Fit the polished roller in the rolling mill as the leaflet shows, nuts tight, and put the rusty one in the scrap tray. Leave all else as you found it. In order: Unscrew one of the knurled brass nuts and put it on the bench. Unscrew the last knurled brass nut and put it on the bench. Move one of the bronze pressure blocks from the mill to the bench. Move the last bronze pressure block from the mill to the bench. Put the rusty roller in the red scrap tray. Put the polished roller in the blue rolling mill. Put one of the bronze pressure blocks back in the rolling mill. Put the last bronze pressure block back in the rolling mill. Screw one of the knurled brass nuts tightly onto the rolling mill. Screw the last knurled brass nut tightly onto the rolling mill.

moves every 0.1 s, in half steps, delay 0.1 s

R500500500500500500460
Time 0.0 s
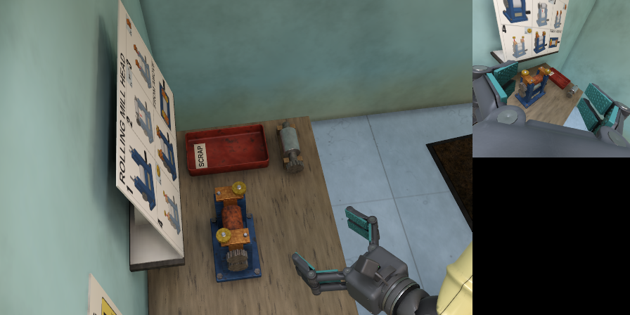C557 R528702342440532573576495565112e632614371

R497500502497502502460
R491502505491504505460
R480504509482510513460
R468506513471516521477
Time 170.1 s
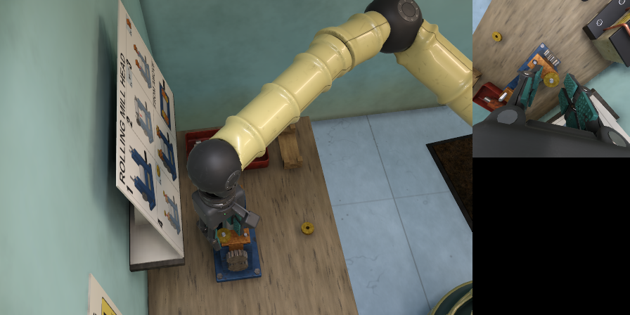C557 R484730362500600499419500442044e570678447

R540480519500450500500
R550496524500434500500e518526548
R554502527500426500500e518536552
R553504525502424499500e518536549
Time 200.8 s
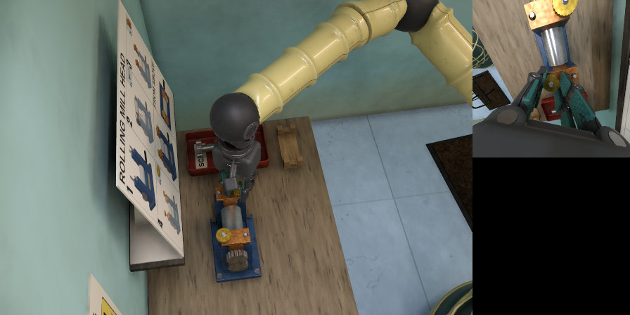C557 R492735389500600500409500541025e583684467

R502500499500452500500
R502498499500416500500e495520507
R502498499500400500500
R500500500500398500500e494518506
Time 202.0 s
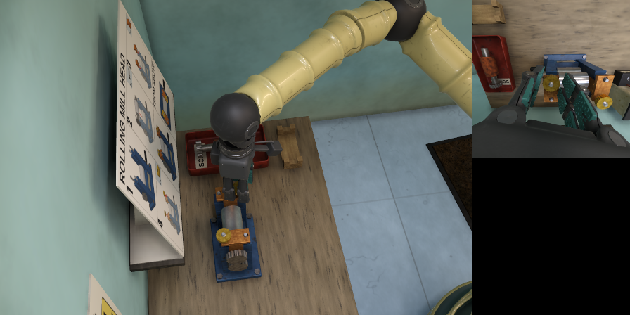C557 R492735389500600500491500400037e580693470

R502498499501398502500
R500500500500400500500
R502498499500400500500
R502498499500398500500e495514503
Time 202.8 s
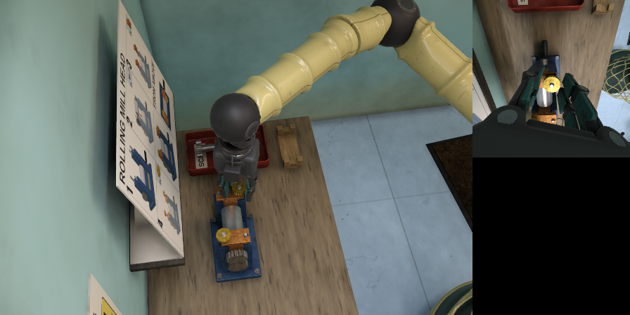C557 R492735389499600500599501490037e578698471

R501500497500400500500
R502498499500398500500e497512502
R502498499500398500500
R501500497500398500500
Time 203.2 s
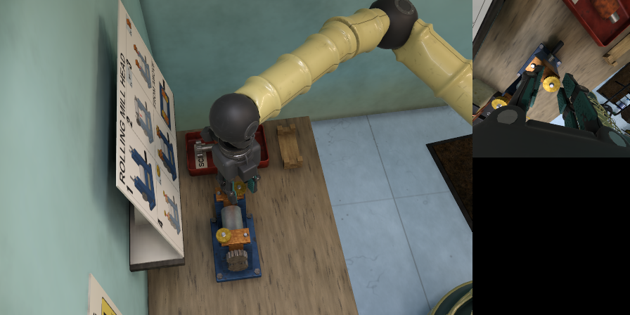C557 R492735389500600500578500562037e577700471

R502498499500398500500
R502498499501398502500e496512500
R502498499501400502479
R500500500500428500500
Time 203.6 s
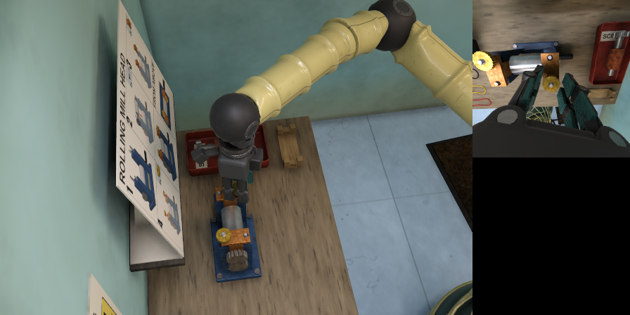C557 R492735389500600500512500599037e577702471

R501498497500466500500
R499498498500488500500
hold
hold
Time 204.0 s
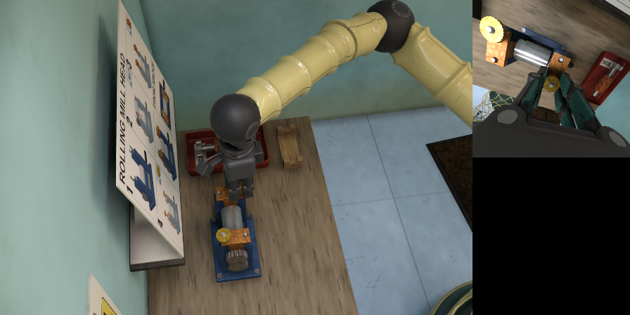C557 R492735389500600500477500597025e576703471

R500498500500544500500
R500498500500584500500e503496501
R500498500500598500500
R499498498500600500500
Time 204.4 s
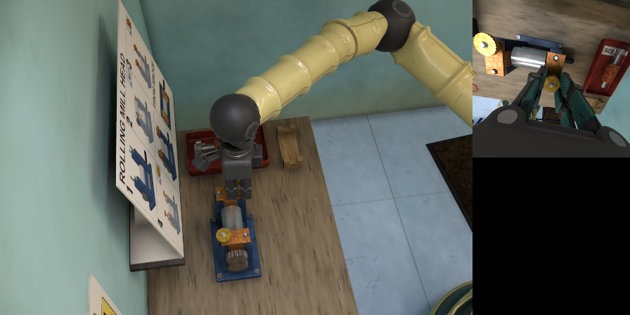C557 R492735389500600500507500600025e577702471

R499498498500600500500e502494499
R499498498500598500500
R500498500500598500500
R500498500501600502500e503494501
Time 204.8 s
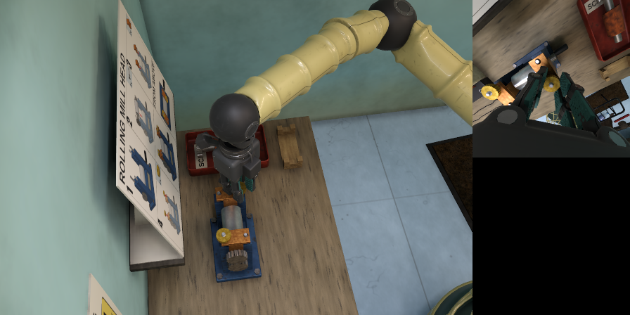C557 R492735389500600500573500568025e577700471

R499498498500600500500
R499498498500598500500
R499498498500598500500
R499498498500600500500e502494499
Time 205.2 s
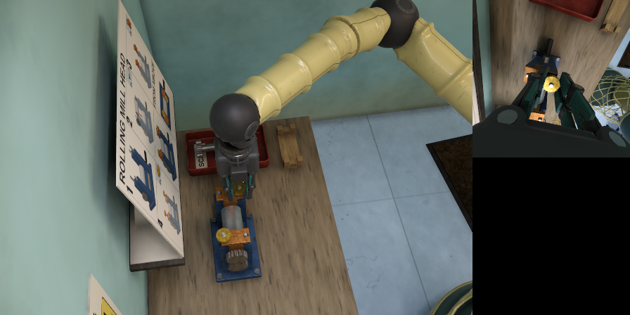C557 R492735389500600500600500500025e578698470

R500498500500600500500
R500498500500598500500
R499498498500598500500e503490498
R499498498500600500500
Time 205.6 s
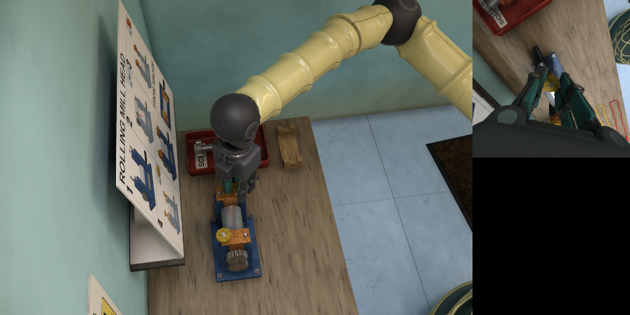C557 R492735389500600500573500432025e579696470

R499498498500600500500
R499498498500594500500e503490498
R499498498500576500500
R499498498500556500500
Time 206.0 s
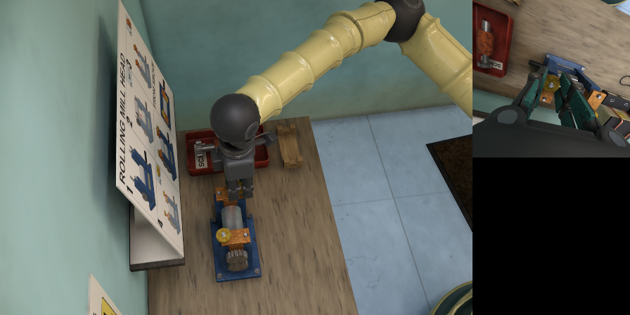C557 R492735389500600500509500400025e580694470

R500498500500546500500
R500498500500544500500
R499498498500544500500e502496499
R499498498500544500500
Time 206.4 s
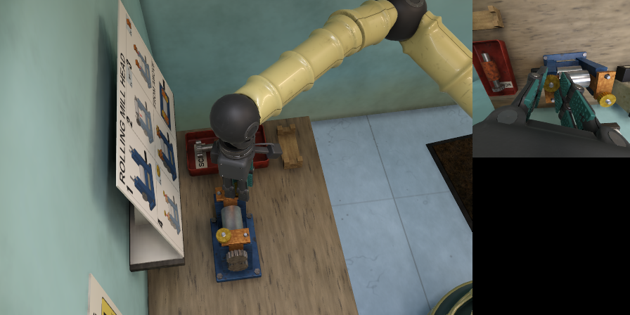C557 R492735389500600500471500404025e580692470

R499498498500544500500
R499498498500544500500e502496499
R500498500500544500500
R500498500500544500500
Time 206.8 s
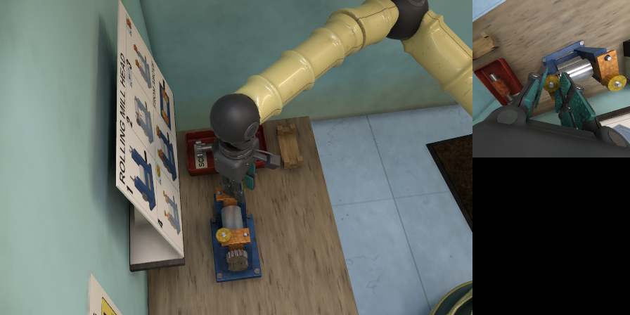C557 R492735389500600500441500419025e580691469

R500498500500544500500
R499498498500544500500e502496499
R499498498500546500500
R499498498500544500500
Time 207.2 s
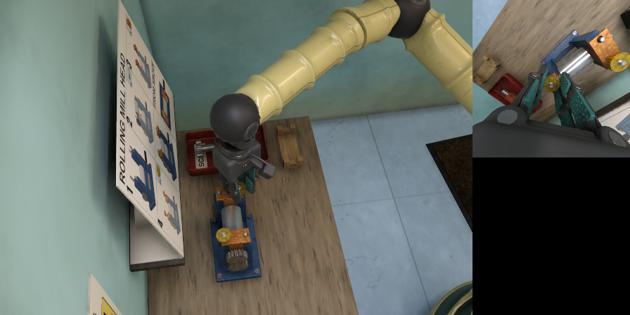C557 R492735389500600500418500442025e581690469

R500498500500534500500
R500498500500522500500
R502500499500500500500
hold
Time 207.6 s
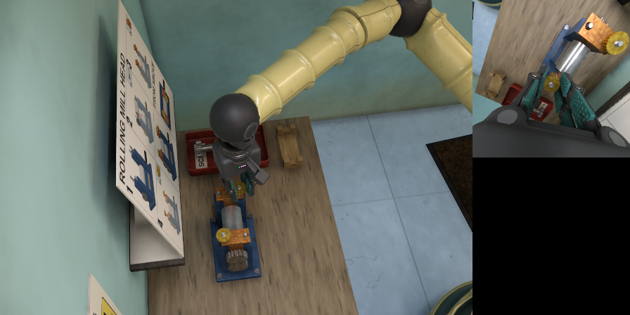C557 R492735389500600500407500463025e581689469

hold
hold
hold
R502498499500500500517
hold
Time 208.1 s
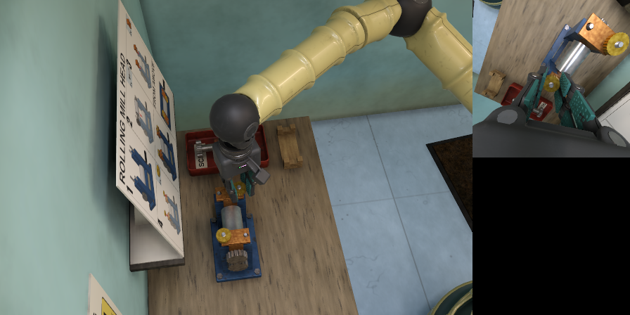C557 R492735389500600500408500461025e581689469

hold
hold
R499500498
hold
hold
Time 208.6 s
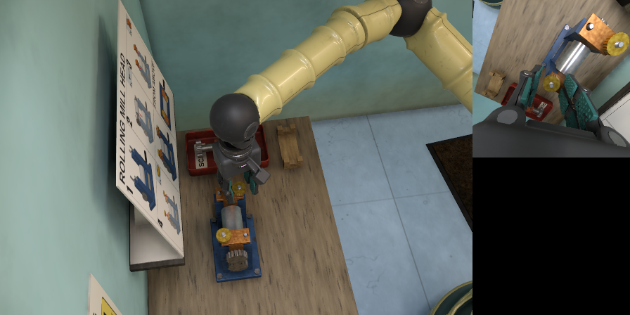C557 R492735389500600499408500461042e581689469

R502498499
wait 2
R502496499
R502490499
R502480499
R502468499500500500540
